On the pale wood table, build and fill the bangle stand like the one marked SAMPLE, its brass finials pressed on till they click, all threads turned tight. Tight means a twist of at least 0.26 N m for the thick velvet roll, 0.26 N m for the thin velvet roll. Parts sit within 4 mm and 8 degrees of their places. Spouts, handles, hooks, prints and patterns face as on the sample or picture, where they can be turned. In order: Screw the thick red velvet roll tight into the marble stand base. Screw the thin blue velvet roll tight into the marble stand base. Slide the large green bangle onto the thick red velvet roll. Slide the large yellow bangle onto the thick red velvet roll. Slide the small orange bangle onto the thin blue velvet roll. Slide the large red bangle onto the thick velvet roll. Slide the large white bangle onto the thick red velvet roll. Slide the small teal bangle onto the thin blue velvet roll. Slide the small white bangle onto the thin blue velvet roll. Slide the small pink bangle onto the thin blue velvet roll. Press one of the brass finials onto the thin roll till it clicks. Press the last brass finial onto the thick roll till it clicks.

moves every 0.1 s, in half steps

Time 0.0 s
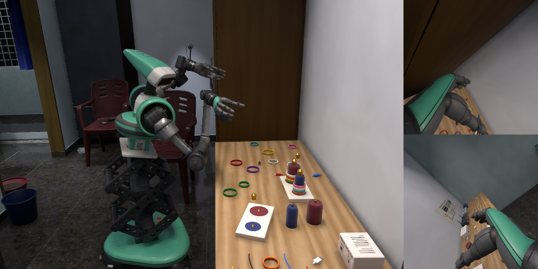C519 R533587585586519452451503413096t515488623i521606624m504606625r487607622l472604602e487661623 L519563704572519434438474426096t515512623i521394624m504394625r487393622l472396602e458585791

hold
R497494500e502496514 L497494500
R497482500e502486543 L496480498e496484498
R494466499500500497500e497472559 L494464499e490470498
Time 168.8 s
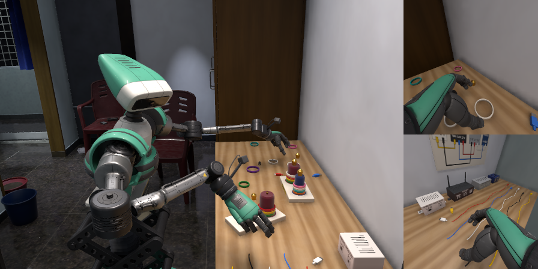C519 R539646463545586522544499410065t514507624i524586626m507587625r490540566l479539559e440606422 L603659646555581481458507410081t515501625i524405626m507405625r490460566l479461560e482631649

R501500502e503526497 L500500500e505528512
Re504524499 Le505524509
Re502520499 L500502500e504520507
Le504514505
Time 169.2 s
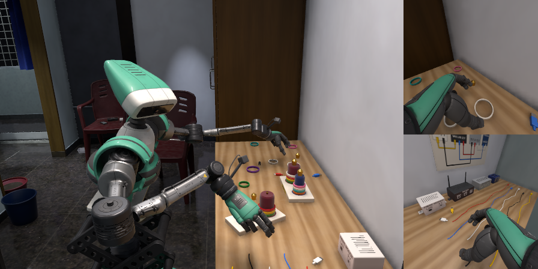C519 R539647464545586522544499410065t514507624i524586626m507587625r490540566l479539559e440611421 L603659646555581481458507410081t515501625i524405626m507405625r490460566l479461560e483636651

R499502498
hold
R500500500
hold
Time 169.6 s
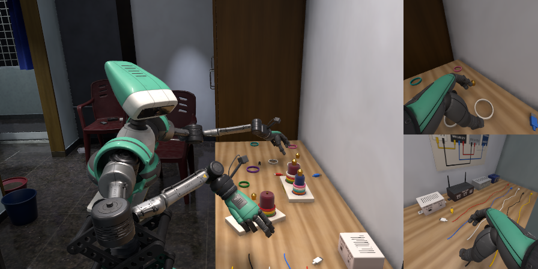C519 R539647463546586522544499410065t514507624i524586626m507587625r490540566l479539559e440612421 L603659646555581481458507410081t515501625i524405626m507405625r490460566l479461560e483637652

hold
hold
L498514501
L497524503
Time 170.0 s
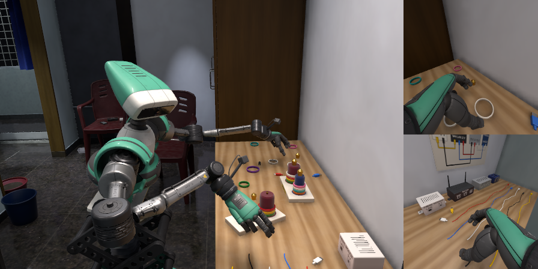C519 R539647463545586522544499410065t514507624i524586626m507587625r490540566l479539559e440612421 L603661646555581481458507410081t515501625i524405626m507405625r490460566l479461560e483637652

L500526500
L504522499
L506512498
L502504499
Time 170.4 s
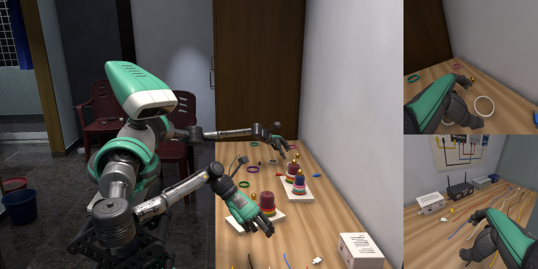C519 R539647463545586522544499410065t514507624i524586626m507587625r490540566l479539559e440612421 L604664646555581481458507410081t515501625i524405626m507405625r490460566l479461560e483639651

hold
hold
L504508499
L509518495
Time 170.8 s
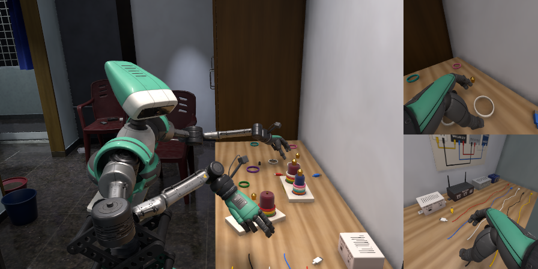C519 R539647464545586522544499410065t514507624i524586626m507587625r490540566l479539559e440612421 L604665646555581481458507410081t515501625i524405626m507405625r490460566l479461560e483639650

L514528491
L518534490
L524540491
L528540490
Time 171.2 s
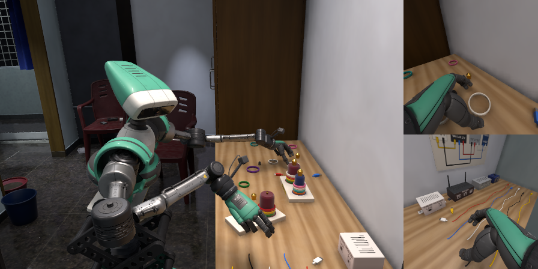C519 R539647463545586522544499410065t514507624i524586626m507587625r490540566l479539559e440612421 L608673644555581481458507410081t515501625i524405626m507405625r490460566l479461560e486641646

L525538489
L521532491
L515522496
L510514497
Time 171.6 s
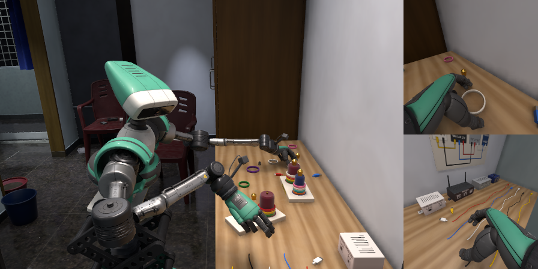C519 R539647463545586522544499410065t514507624i524586626m507587625r490540566l479539559e440612421 L613678642555581480458507410081t515502625i524405626m507405625r490460566l479461560e490641640

L504508499
L502508499501500502500
hold
hold
Lt499498500i500502500m500503500
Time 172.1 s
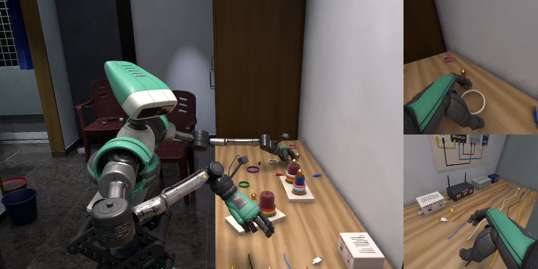C519 R539647463546586522544499410065t514507624i524586626m507587625r490540566l479539559e440612421 L613679642554582480457506410082t516502625i524405626m507405625r490460566l479461560e491641639

Lt499492500i500507500m500508500
Lt499489500i500511500m500511500
Lt499488500m500505500
Lt498495500i500504500m499505500
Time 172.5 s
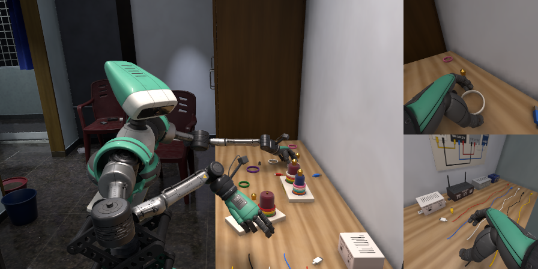C519 R539647463545586522544499410065t514507624i524586626m507587625r490540566l479539559e440612421 L613679642554582480457507410065t517494625i524415626m507413625r490460566l479461560e491641639

Lt498496500i500502500m499504500
Lt498499500i500500499m499501500
Lt498494500i500502500m499503500r500500499l500500499
Lt499490500i500504500m499505499r500500497l501500497
Lt499488499i500505500m500506499
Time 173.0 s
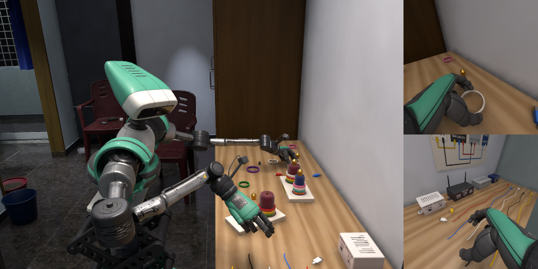C519 R539647463546586522544499410065t514507624i524586626m507587625r490540566l479539559e440612421 L613679642555582481457507410060t517491625i524419625m506414625r490460564l479461558e491641639

Lt499488499i500505500m500508499r500500497
Li500504499m500509499r500500497l501500498
L498502501t498491500i500503500l501500498
L498488501t498493500i500501500m499507500r500500497l500500498
L497470500t497495500i500499500m499506500r500500497l500500498
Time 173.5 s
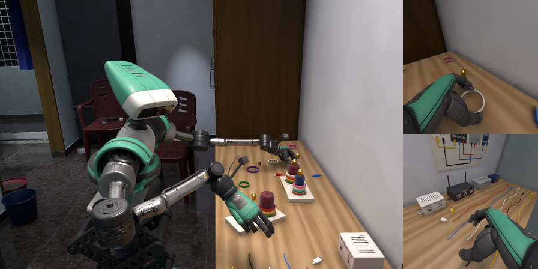C519 R539647463545586522544499410065t514507624i524586626m507587625r490540566l479539559e440612421 L613678642554582481458507410057t517490625i524423625m507414625r490460561l479461555e491641639

L496442493500502500500t499496500m500505500r500499498l500499498
L491424486500506500500t499497500i500498500r499498500l500499500e496480524
L484412472500508500500t500497500r499499502e495478528
L474412454500510500500t500495500i499500500m500506499l500500502e494482524
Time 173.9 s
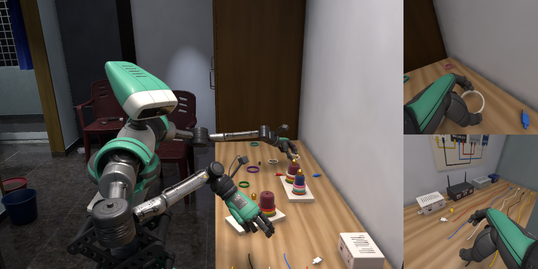C519 R539647463545586522544500410065t514507624i524586626m507587625r490540566l479539559e440612421 L611664639554582479455507411059t516491625i524421625m506414626r490459560l479460554e490638643

L467414436500510500500t501491500i500502500m500508499r500499500l501500500e494486518
L463424427500510500500t501489499i500503500r500499498l500499498
L459438417500512500500
L455446412498514501500t500491499m500507499r500499497
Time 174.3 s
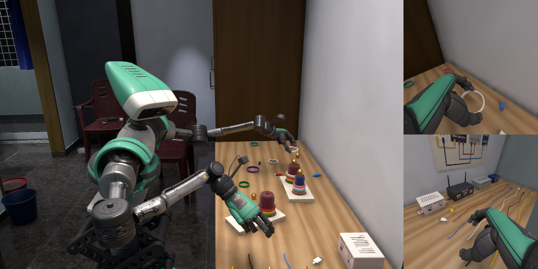C519 R539647463545586522544499410065t514507624i524586626m507587625r490540566l479539559e440612421 L604648624553581476448508415057t517490624i524422625m506414626r490458559l478459553e489636646

L453454409498514501500t499494500i500499500m500506499l500500499
L453460406500512500500t499495500m500505499r500500499e506496492
L452466402500512500500t499497500i500498500r500501501l501501501e511496488
L451470400498514501500m500504500r500501503l501501502
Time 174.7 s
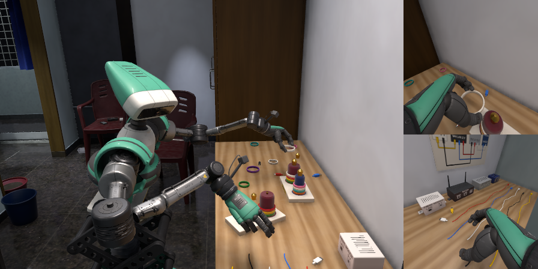C519 R539647463545586522544499410065t514507624i524586626m507587625r490540566l479539559e440612421 L594639604550581471441508420058t516491624i524422625m506414625r490458557l478459552e490635645

L451476400500514503500t499497500r500501504l501501503
L451480400501514502500
L450486399500514500500t500495500m500505499
L449488402500514500500t500493500i500501500m500506499e517502467
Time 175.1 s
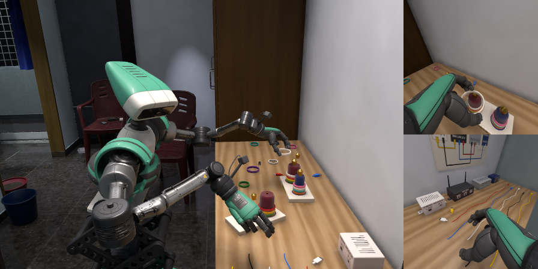C519 R539647463545586522544499410065t514507624i524586626m507587625r490540566l479539559e440612421 L583635583547582466433508426059t516492624i524421625m506414626r490459561l479460555e494637638

L449492402498512501500t500492500r500500499l500500499e519498463
L451494400498512501500r500499498l500499498e519500458
L450500399500514500500
L451504400500514500500t500494500
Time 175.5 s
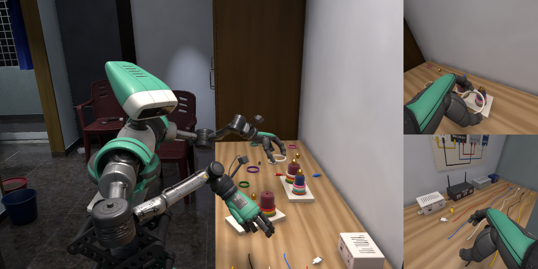C519 R539647463545586522544499410065t514507624i524586626m507587625r490540566l479539559e440612421 L573634562544582462427508432058t516491625i524421625m506414625r490458560l478459554e497637630

L451510400500512500500t500495500m500505500
L449516402500510500500i500499500l500501500e514506444
L452524405498510501500r500501501l500501501e510508447
L454532411498510501500e505512449
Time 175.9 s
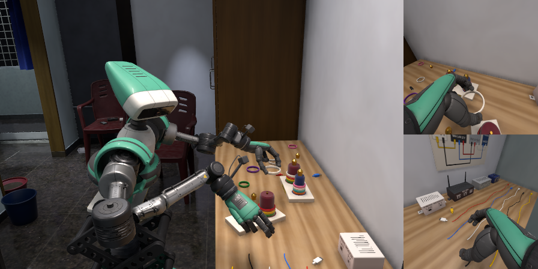C519 R539647463545586522544499410065t514507624i524586626m507587625r490540566l479539559e440612421 L562637541540582459422507438059t516491625i524421625m506414626r490458559l478460554e500639618

L463540427500510500500i500501500m500506499
L472544445500508500500t500494500
L484542469t500493500m500507499r500499499l501499499
L493532485m500506499
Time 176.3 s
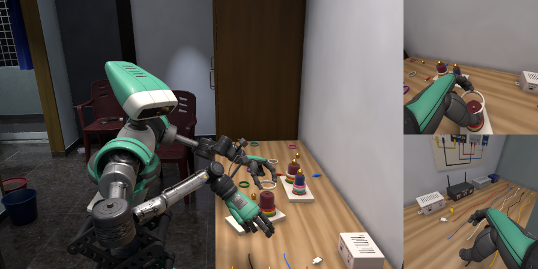C519 R539647463545586522544499410065t514507624i524586626m507587625r490540566l479539559e440612421 L556646528538582457419507442058t516491625i524422625m506414626r490459560l478460554e499643611

L496518495500502500500t500494500
Lm500505499
Li500499500
Lt500495500
Ll500501501
Lt500494500i500501500m500506500
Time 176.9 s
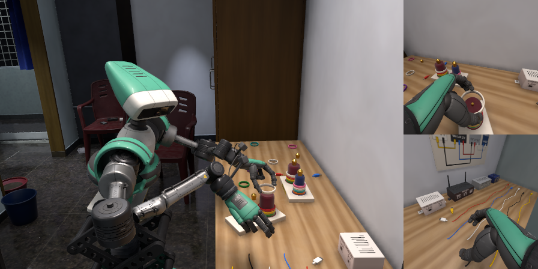C519 R539647463545586522544499410065t514507624i524586626m507587625r490540566l479539559e440612421 L556648528538582456418507443059t517491625i524421625m506414625r490458559l479460554e499644611

L500504500t500492500l500500499
L500512500m500507500r500500499
L500524500
L500532500t500494500m500506499
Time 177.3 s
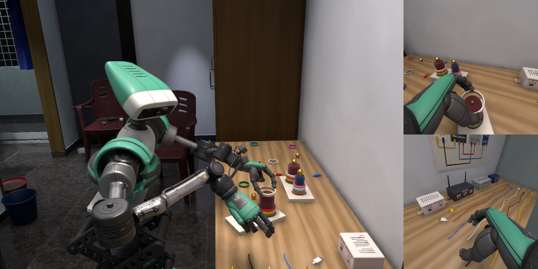C519 R539647463545586522544499410065t514507624i524586626m507587625r490540566l479539559e440612421 L556652528538582456418507443058t517491625i524422625m506414626r490458559l478459553e498645612

L500540500e492512509
L500546500t499495500i500499500e492512509
L500544500r500500501l500500501
L500538500
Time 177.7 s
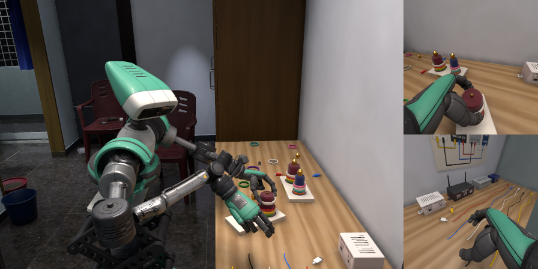C519 R539647463545586522544499410065t514507624i524586626m507587625r490540566l479539559e440612421 L556661528538582457418507443059t517491625i524419625m506414626r490458559l478459553e496648613

L498530501t500491499i499505500m500507499
L498520501t500488499i499506500m500509499r499500498l500500499
L497512500t500488499l500499498
Lt500490500i499503500m500508499r500499497
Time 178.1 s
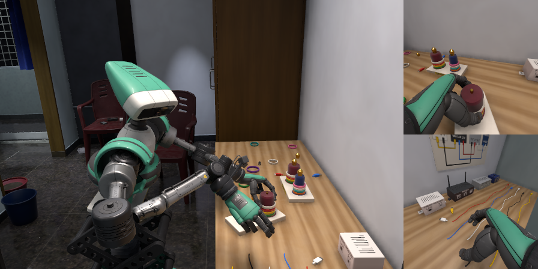C519 R539647463545586522544499410065t514507624i524586626m507587625r490540566l479539559e440612421 L556665528538582456418508443058t517490625i524421626m506414626r490458558l478459552e495650614

Lt500493500i500502500m500507499
Lt500495500i500501500m500506499r500499500
Lt499496500i500501500m500505500r500501502l501501501
Lt500498500m500503500r500500501l500500501
Lt500499500i500501500m500501500r500500499l500499500
Lt500501500i500499500m500499500l500499499
Lt500501500i500498500m500498500
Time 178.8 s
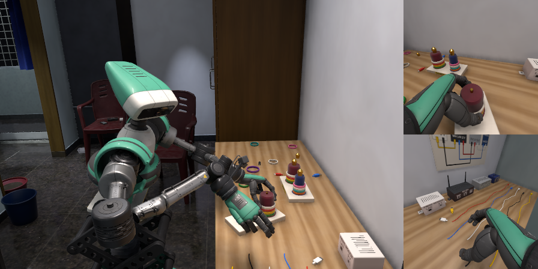C519 R539647463545586522544499410065t514507624i524586626m507587625r490540566l479539559e440612421 L556665528538582456418507443061t517492625i524419626m506413626r490457557l478458552e495650614

Lt500502500i500498500m500498500
Lt500503500i500497500m500497500
Lt499508500i500488500m500492500r500501502l500501501
Lm500494500r500502506l501502505
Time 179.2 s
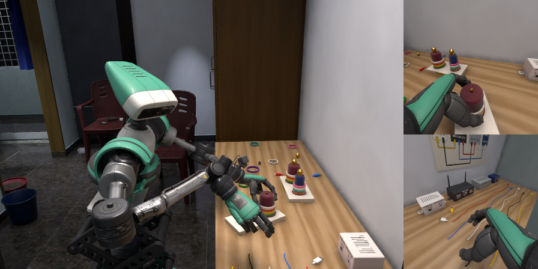C519 R539647463545586522544499410065t514507624i524586626m507587625r490540566l479539559e440612421 L556665528538582456418507443073t517497625i524411626m507407626r490458557l478459552e495650614

Lm500497499l500501503
Lt499501499r500501503l501501505
L500490500t499500500r500500502l501501504
L500474500r500500502
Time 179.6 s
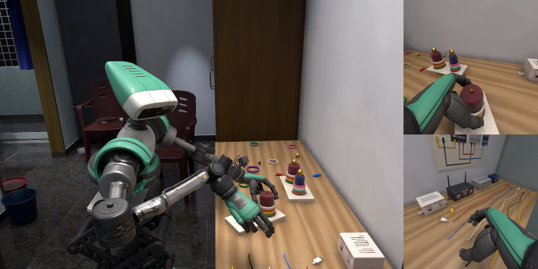C519 R539647463545586522544499410065t514507624i524586626m507587625r490540566l479539559e440612421 L556664528538582457418507443079t515500624i524406626m507406625r490460563l479461558e495650614

L500452500l500500502
L500434500r500500502l500500501e518472493
L499426506r500500502e519466495
L500426518500496500500e516470500
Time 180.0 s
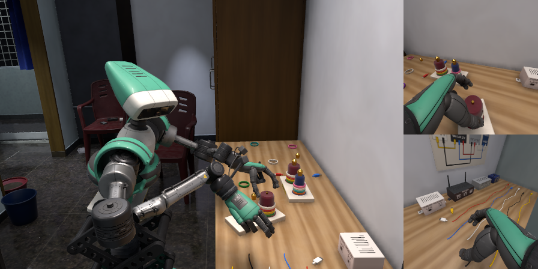C519 R539647463545586522544499410065t514507624i524586626m507587625r490540566l479539559e440612421 L556650528538582456418507443079t515500625i524406626m507406625r490460565l479461559e498645613

L498434541500494500500e510478515
L498444569500490500500e502484540
L496456592500490500500e493490558
L496466605500488500500e485494570
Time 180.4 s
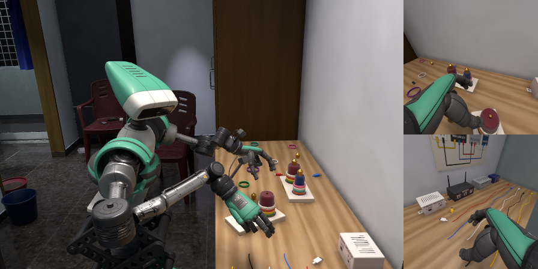C519 R539647463545586522544500410065t514507624i524586626m507587625r490540566l479539559e440612421 L555639544541581459422507437079t515500625i524406626m507406625r490460566l479461559e499641620

L497478609500488500500e478498576
L499484611500486500500e470498577
L497490612501486502500e465498576
L497492612501486502500e459496576
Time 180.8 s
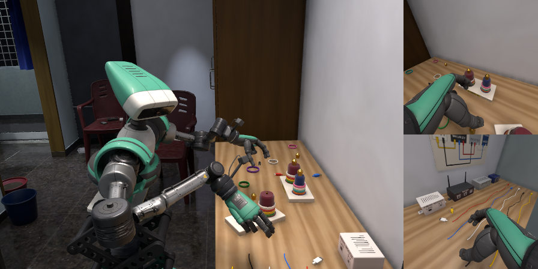C519 R539647463545586522544500410065t514507624i524586626m507587625r490540566l479539559e440612421 L555636568545582463429507430079t515500625i524406626m507406625r490460566l479461559e493641636

L497496612502486499500e453494575
L499498611502484499500e448492575
L499500611500484500500e442488571
L497502612501484502500e438484570
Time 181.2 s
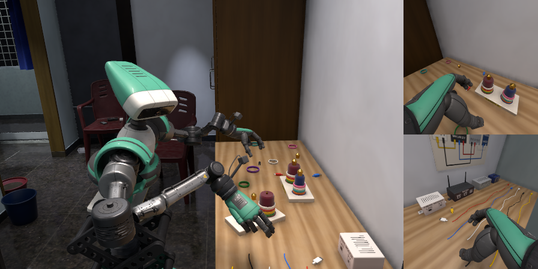C519 R539647463545586522544500410065t514507624i524586626m507587625r490540566l479539559e440612421 L554636592549581468437508423079t515500625i524406626m507406625r490460566l479461559e481639652

L497504612501484502500e434478568
L500506612500484500500
L500506612500484500500
L499508611500484500500
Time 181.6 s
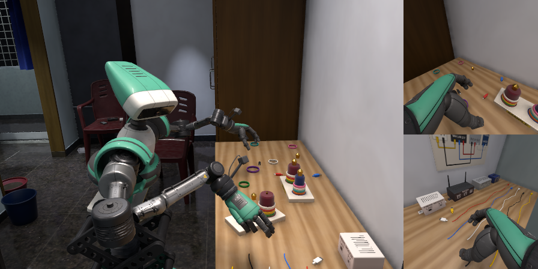C519 R539647464545586522544500410065t514507624i524586626m507587625r490540566l479539559e440612421 L554637616552582474446507416079t515500625i524406626m507406625r490460566l479461559e466634666

L500508609502484499500
L501510611502484499500e428436542
L501512611501484502500e431420536
L500512612500482500500
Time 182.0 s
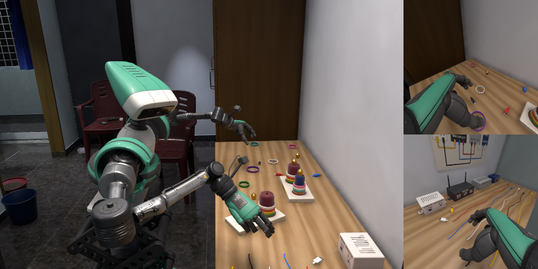C519 R539647464545586522544500410065t514507624i524586626m507587625r490540566l479539559e440612421 L555640639554582481456508410079t515500625i524406626m507406625r490460566l479461559e451621675

L500514609500482500500
L500514609500484500500
L501516611500484500500
L503516612500484500500
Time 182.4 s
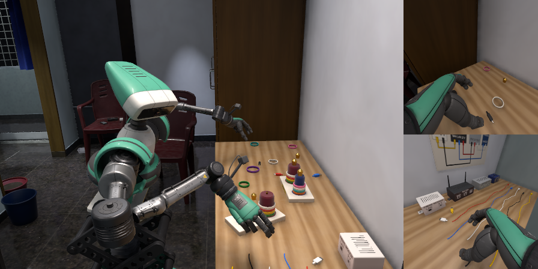C519 R539647463545586522544499410065t514507624i524586626m507587625r490540566l479539559e440612421 L555643663557581487467508406079t515500625i524406626m507406625r490460566l479461559e441602677

L504520611501484502500
L504522608501484502500
L504522608502486499500
L507524609502486499500
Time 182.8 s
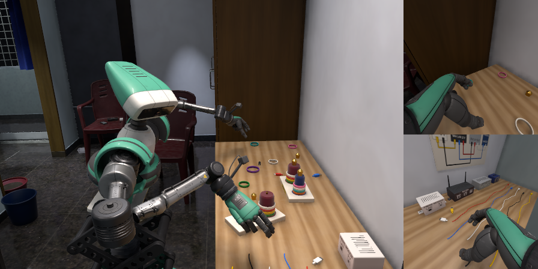C519 R539647463545586522544499410065t514507624i524586626m507587625r490540566l479539559e440612421 L556647686558582493477508403079t515500625i524406626m507406625r490460566l479461559e439598676

L507526609502486499500
L510530606500486500500
L515532605500486500500
L516536601502486499500
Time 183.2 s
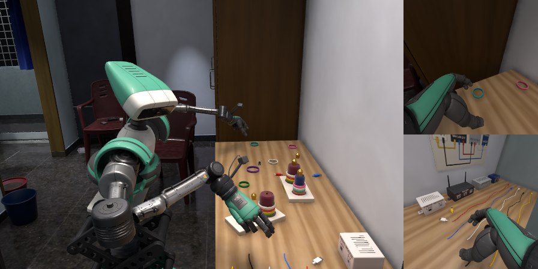C519 R539647463545586522544499410065t514507624i524586626m507587625r490540566l479539559e440612421 L559654709558582498486508401079t515500625i524406626m507406625r490460566l479461559e442605677

L519540591502488499500
L522542573502490499500
L523540549501492502500
L520532527501494502500
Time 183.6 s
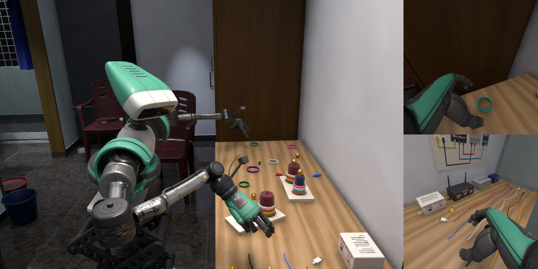C519 R539647464545586522544499410065t514507624i524586626m507587625r490540566l479539559e440612421 L562663723557582502493508401079t515500625i524406626m507406625r490460566l479461559e449620675

L516520510
hold
L502502499
hold
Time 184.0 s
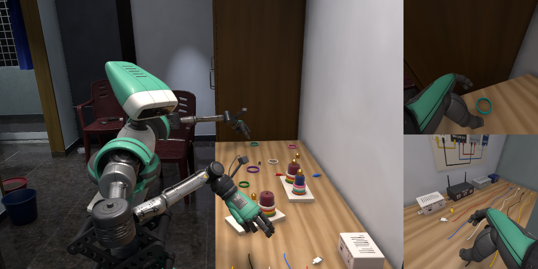C519 R539647463545586522544499410065t514507624i524586626m507587625r490540566l479539559e440612421 L564664724557582503494508401079t515500625i524406626m507406625r490460566l479461559e452625674

hold
L504506499t500497499i500503499m500505500
L510516499
L517526502t500496500i500504500m500505501
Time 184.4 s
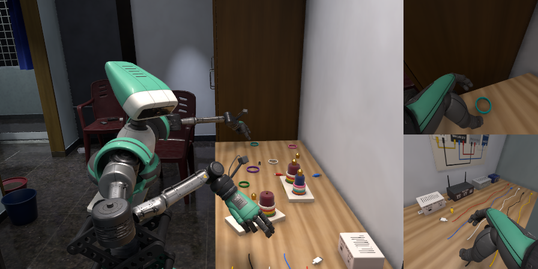C519 R539647463545586522544499410065t514507624i524586626m507587625r490540566l479539559e440612421 L565667724557582503494508401072t515497624i524409625m506410625r490460566l479461559e453626673

L524532501t500497500m500502500
L527538501500500497500t500492501i499505501m500504500r500500499l500500499
L528540503t500498500i500501500m500501500r500500501l500501500
L527538501t500494500i500503500m500503500r500500499l500500499
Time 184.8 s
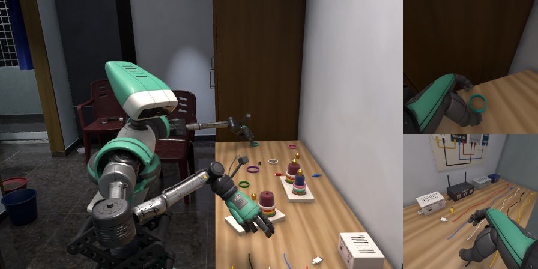C519 R539647464545586522544499410065t514507624i524586626m507587625r490540566l479539559e440612421 L571675725558581503493508401064t515492625i524413626m506413625r490460566l479461559e460633669

L523530499t500502500i500500499m500499500r500500501l500500501
L516522500
L510514502i500499500
hold
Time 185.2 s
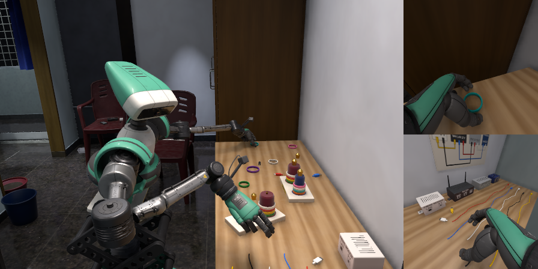C519 R539647463546586522544499410065t514507624i524586626m507587625r490540566l479539559e440612421 L574679725558581503494508401066t516493625i524413625m506413625r490460566l478461560e465636666

L502506499
L502506499t498501500
hold
Lt498498500i500503500m500503500
Lt499492500i500508500m500508500
Lt499489500i500511500m500511500
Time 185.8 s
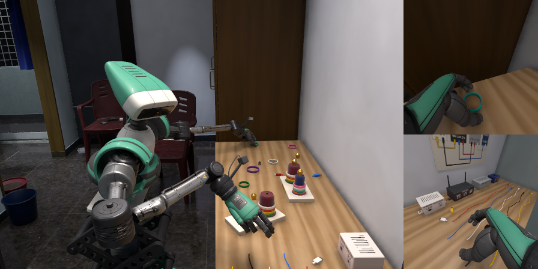C519 R539647463545586522544499410065t514507624i524586626m507587625r490540566l479539559e440612421 L574679724558581502493508401062t516492625i524416625m506416625r490460566l478461560e465636666

Lt499496500i500501500m500501500r500500499l500500499
L501506502501498502500t499491499i500502500m500503499r500500497l501500498
Lt499488498i499504499m500505499l501500497
Lr500500497
